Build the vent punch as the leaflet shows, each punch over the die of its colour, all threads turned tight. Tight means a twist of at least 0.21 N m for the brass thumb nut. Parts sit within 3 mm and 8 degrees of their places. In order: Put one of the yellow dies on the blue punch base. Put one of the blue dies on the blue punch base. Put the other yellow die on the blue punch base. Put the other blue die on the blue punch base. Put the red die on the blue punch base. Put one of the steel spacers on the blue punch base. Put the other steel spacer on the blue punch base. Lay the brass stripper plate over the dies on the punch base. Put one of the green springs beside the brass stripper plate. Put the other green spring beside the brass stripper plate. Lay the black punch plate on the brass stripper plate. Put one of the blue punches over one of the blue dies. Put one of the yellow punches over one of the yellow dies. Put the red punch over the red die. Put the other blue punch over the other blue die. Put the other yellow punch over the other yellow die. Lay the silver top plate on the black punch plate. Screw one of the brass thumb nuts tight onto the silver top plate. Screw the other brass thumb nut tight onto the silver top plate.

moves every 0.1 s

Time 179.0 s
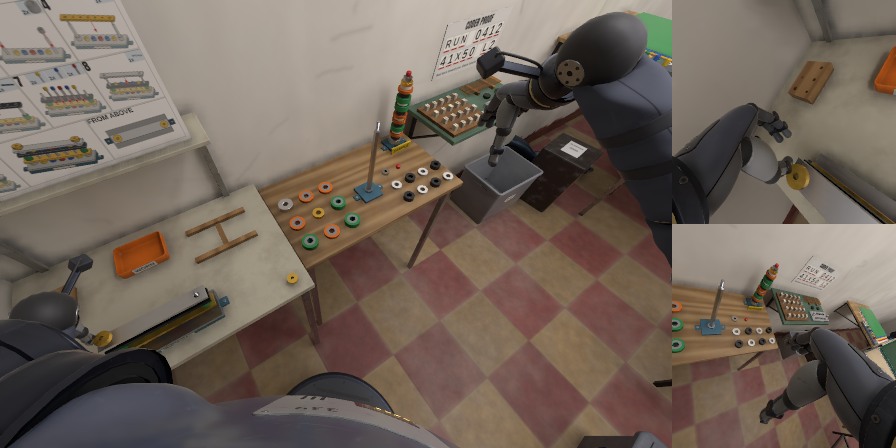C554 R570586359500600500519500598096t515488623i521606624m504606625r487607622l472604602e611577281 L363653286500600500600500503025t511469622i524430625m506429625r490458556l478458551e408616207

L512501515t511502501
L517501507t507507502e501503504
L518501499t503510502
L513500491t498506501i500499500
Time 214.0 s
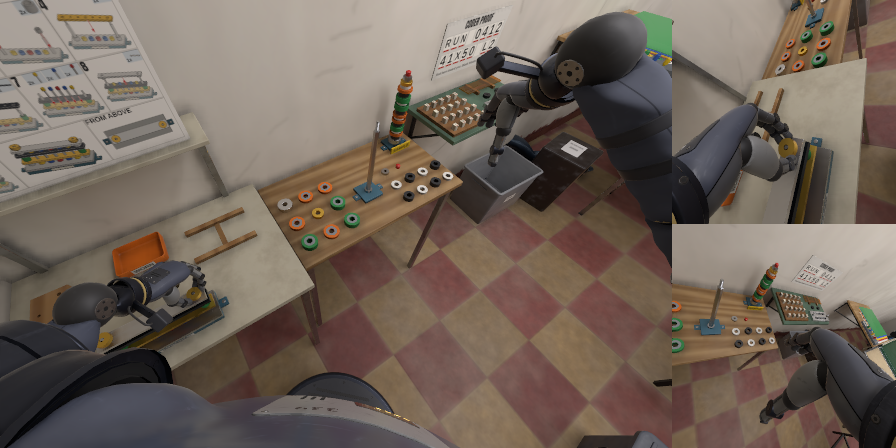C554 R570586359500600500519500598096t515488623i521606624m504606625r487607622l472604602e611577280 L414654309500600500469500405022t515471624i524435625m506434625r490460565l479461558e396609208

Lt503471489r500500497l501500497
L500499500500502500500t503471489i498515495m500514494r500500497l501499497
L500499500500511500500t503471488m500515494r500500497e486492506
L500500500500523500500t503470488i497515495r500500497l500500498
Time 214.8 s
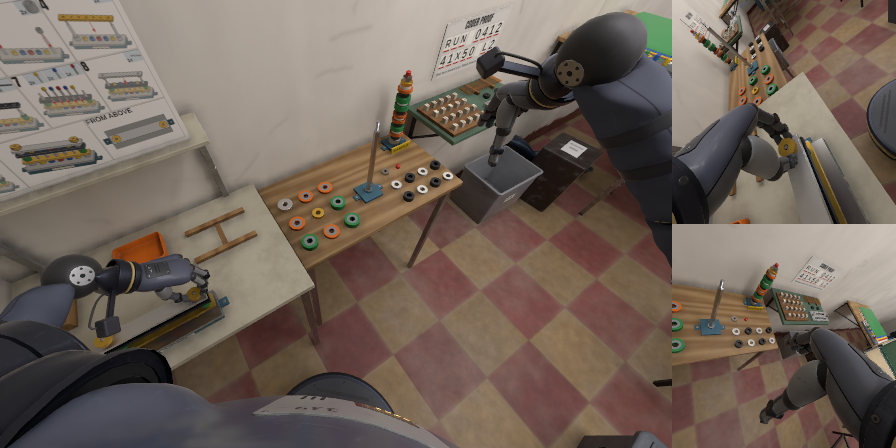C554 R570586359500600500519500598096t515488623i521606624m504606625r487607622l472604602e611577280 L413654309500600500413500451020t517470624i523435625m505435624r490459558l479459552e377597222

L500500501500548500500t502463482i498520492m500517492
L500500500500548500500t500463483i498520493r500499499l500499499
L501499500500548500500
L501499500499547500500
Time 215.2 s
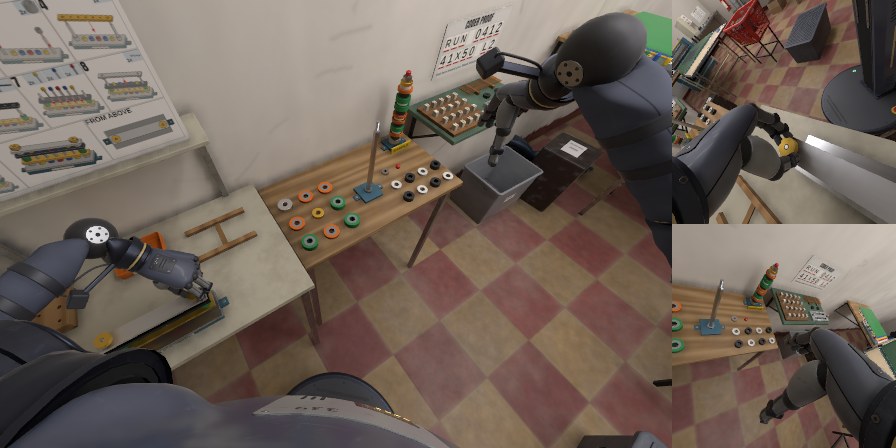C554 R570586359500600500519500598096t515488623i521606624m504606625r487607622l472604602e611577280 L414654309499600500402499520019t521470624i524435625m506437624r490458556l478458551e368590242

L500499500499539500500t496465484i497519493m500514494r499499499
L500499499500531499500t493467485i497518493m500513494
L500499499500527499500t491469486m500511495
L499499499500524500500t489470487i498518494r500499500
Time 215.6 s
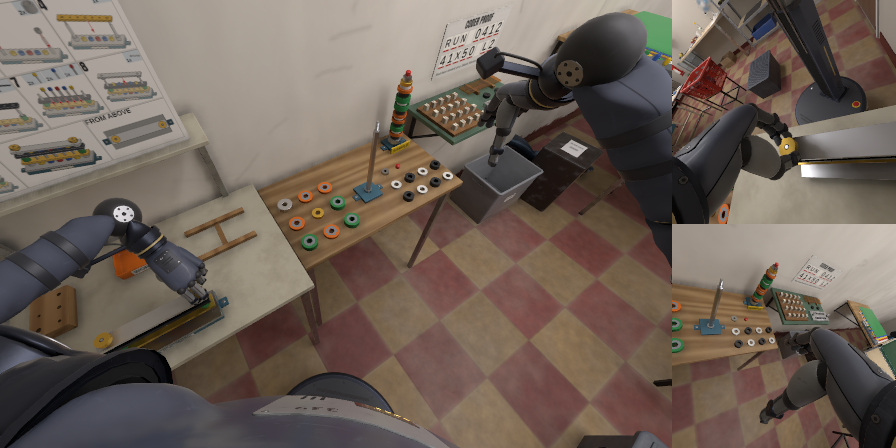C554 R570586359500600500519500598096t515488623i521606624m504606625r487607622l472604602e611577280 L413654310500600500421500561019t523470624i523434625m505437624r490457556l478458551e367588257

L499499500500515500500t488471487
Lt488470487
Lt487470487
L499500498t493472488i498520493
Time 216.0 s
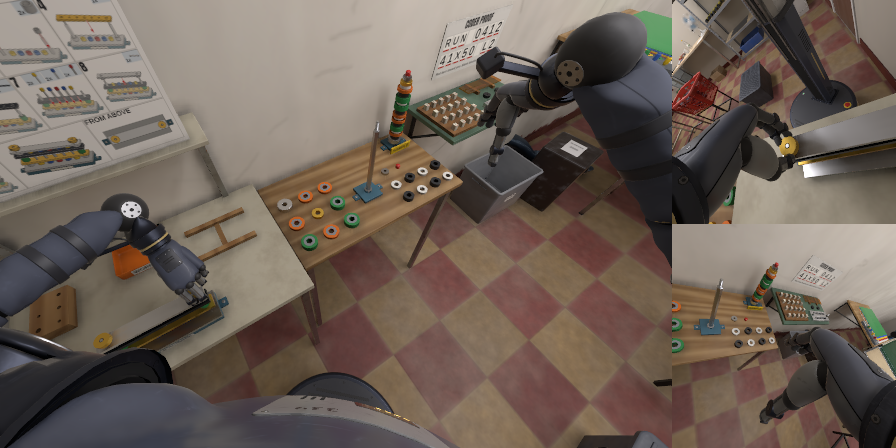C554 R570586359500600500519500598096t515488623i521606624m504606625r487607622l472604602e610577280 L413654310500600500426500568019t513469623i524433626m505437624r490457556l478458551e367589260

L499500498500502501500t497474489i498519493m501510496
L499500498500511501500
L499500498500520500500t498475490i498518494m500509496
L499500498500524500500t498473489i498519494m500509496
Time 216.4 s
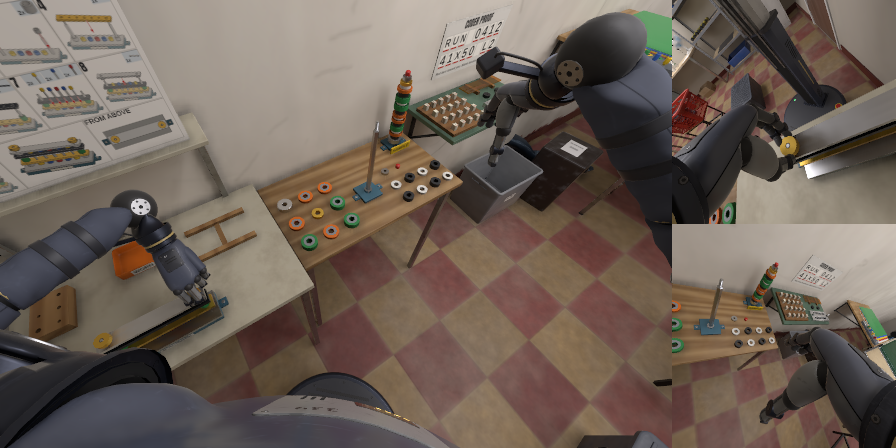C554 R570586359500600500519500598096t515488623i521606624m504606625r487607622l472604602e610577280 L414654310501600500440500580019t513469624i524432626m506438624r490457556l478458551e368590263

L499500498500523500500t498470487i498521493m500510496
L497499498500515501500t505475489i498522492e502499510
L495499498t509480492i497522492m500506497
Lt513488497i497518495m500506498
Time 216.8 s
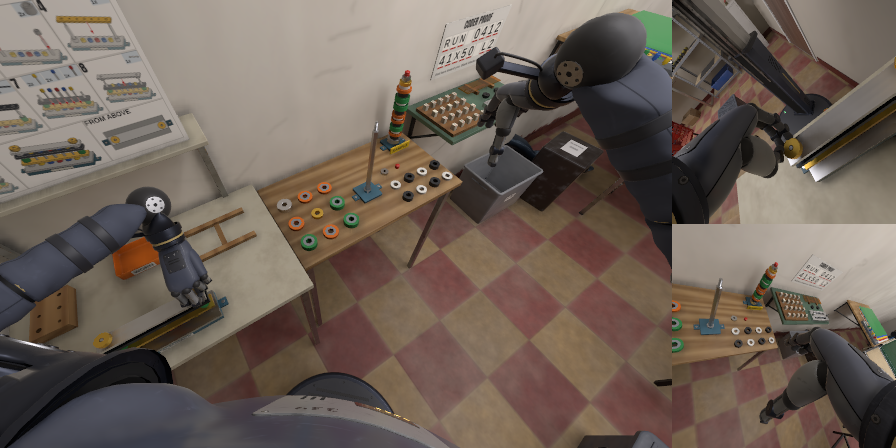C554 R570586359500600500519500598096t515488623i521606624m504606625r487607622l472604602e610577281 L414653309501600500455500589000t505452616i524437625m506443622r490457556l478458551e369591267

Lt512494500i498515496m500506498
L493502502500500501500t511495500i498513496m499505499
Lt509502502i499509497m499501499r500501502l500501501
Lt509516505i499499499m500492501r500501503l501501502
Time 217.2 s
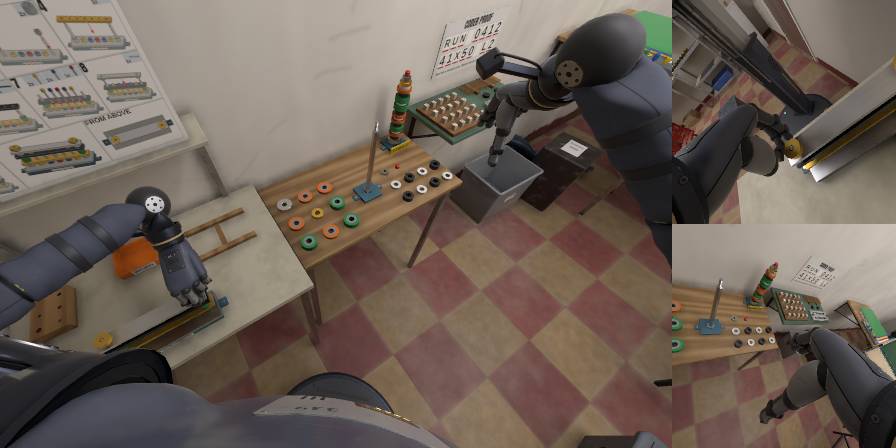C554 R570586359500600500519500598096t515488623i521606624m504606625r487607622l472604602e610577281 L414653309501600500456501590000t505452617i524436626m506441623r490458557l478459552e369591267

Lt509525507i500493500m501487502r500502508l501502507
Lt510528507i500492500m501488502r500502507
Lt513531507
Lt512529506r500500502l500500502
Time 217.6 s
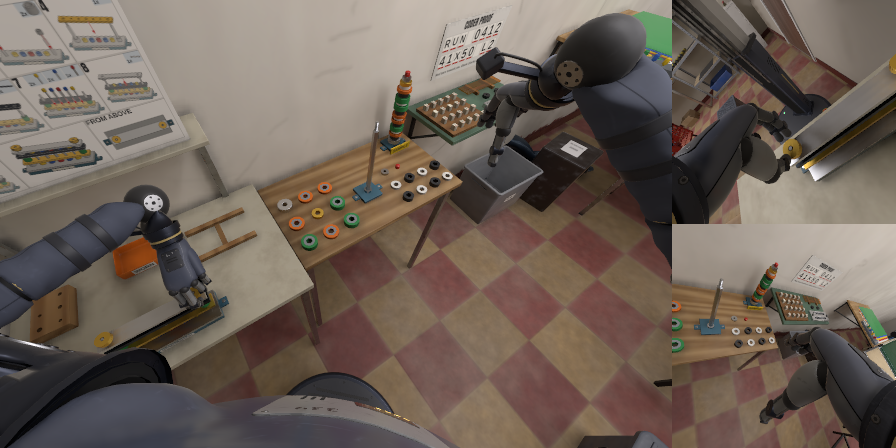C554 R570586359500600500519500598096t515488623i521606624m504606625r487607622l472604602e610577281 L413653310500600500456500590033t512476623i524428626m507428625r490460565l479460558e369590268

Lt514525504r500500502
L500500501t503502501
L501491501t498492500e496491503
L500483502500499500500t495490499e492482505
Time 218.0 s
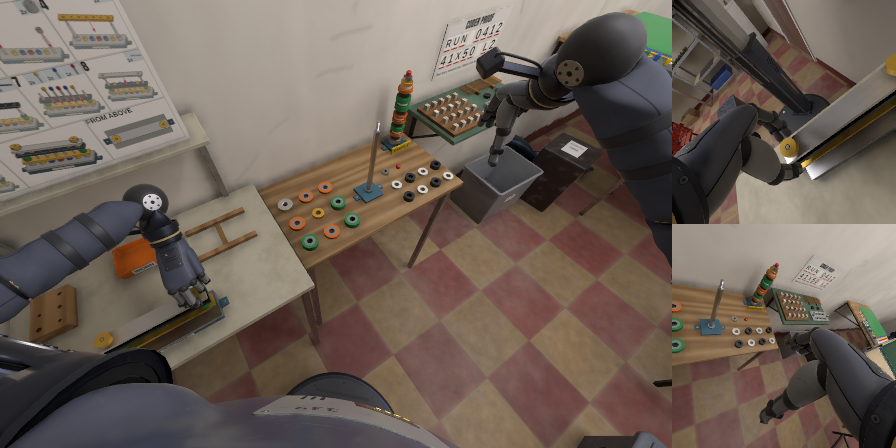C554 R570586359500600500519500598096t515488623i521606624m504606625r487607622l472604602e611577281 L413651310500600500456500590040t517483625i524428626m507428625r490460566l479460559e369589268

L498481504500494500500t497494499e492481503
L496483507500489500500t499502499i500496500m500495500
L495484508500486500500t500511500i500488500m500488500
L496484507500484500500
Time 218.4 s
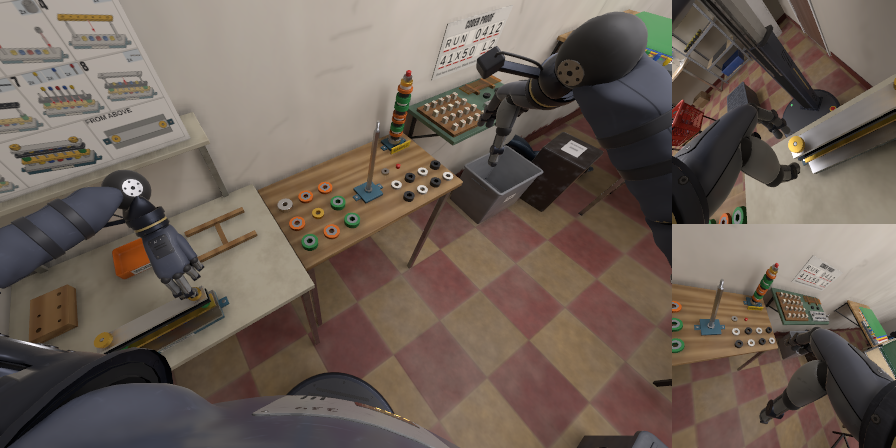C554 R570586359500600500519500598096t515488623i521606624m504606625r487607622l472604602e611577280 L412644313500600500441500581051t515486624i524420626m507420625r490460566l479460559e366582268

L497484504500484500500
L498483502500484500500
L499483501500485500500
L499484500500487500500e493474494
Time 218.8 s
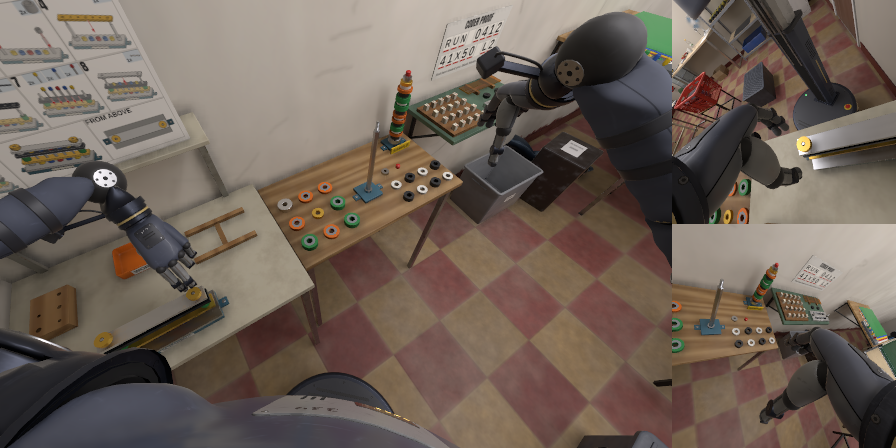C554 R570586359500600500519500598096t515488623i521606624m504606625r487607622l472604602e611577280 L411637314499600500424500565059t515490625i524416626m507416625r490460566l479460559e362571266

L500490500500492500500e496486495
hold
hold
hold
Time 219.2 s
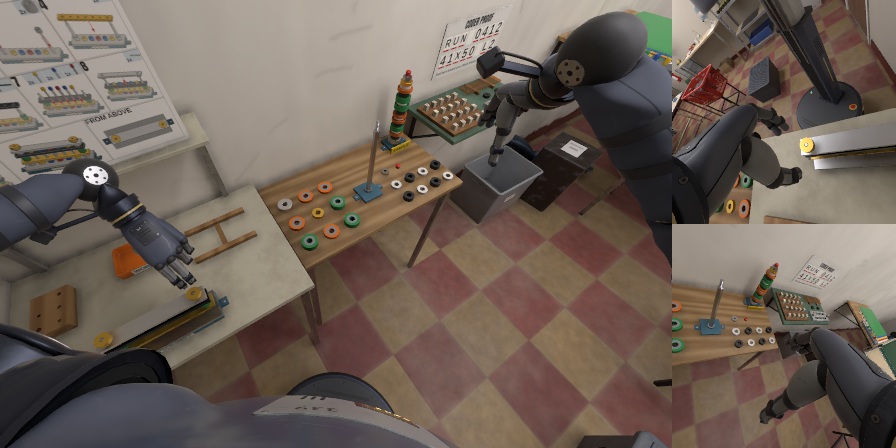C554 R570586359500600500519500598096t515488623i521606624m504606625r487607622l472604602e611577280 L411635314500600500421500561059t515490625i524416626m507416625r490460566l479460559e361568264

hold
hold
hold
hold
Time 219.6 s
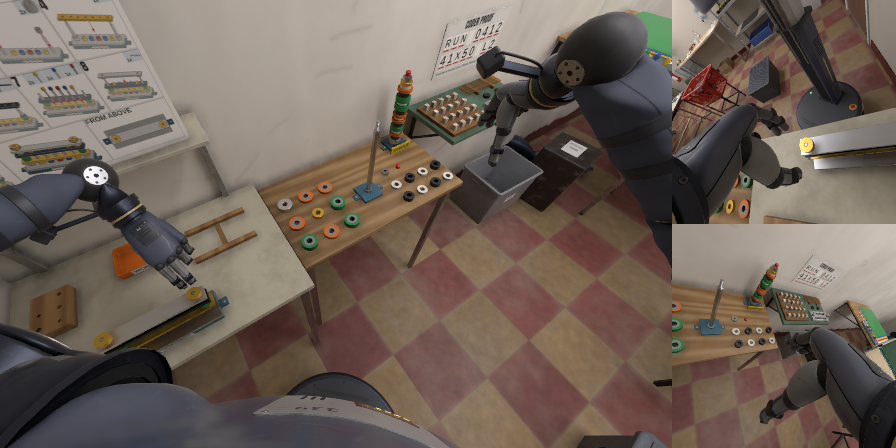C554 R570586359500600500519500598096t515488623i521606624m504606625r487607622l472604602e611577281 L411635314500600500421500562059t515490625i524416626m507416625r490460566l479460559e362568264

hold
hold
hold
hold
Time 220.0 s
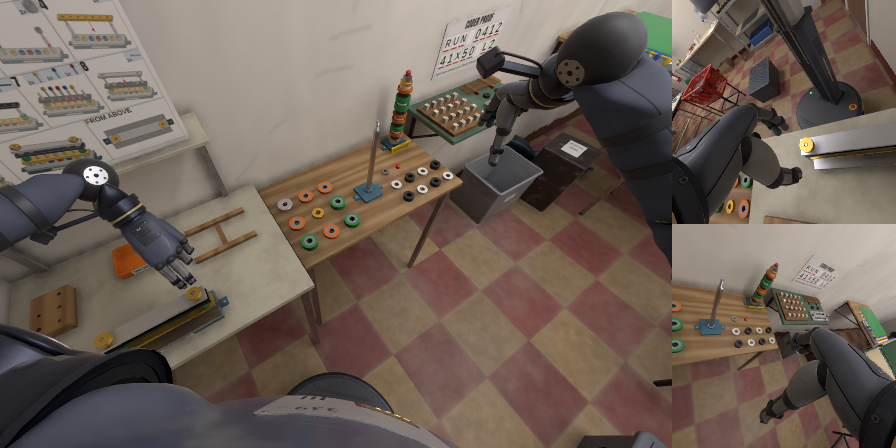C554 R570586359500600500519500598096t515488623i521606624m504606625r487607622l472604602e611577280 L411635314500600500421500562059t515490625i524416626m507416625r490460566l479460559e362568264

done
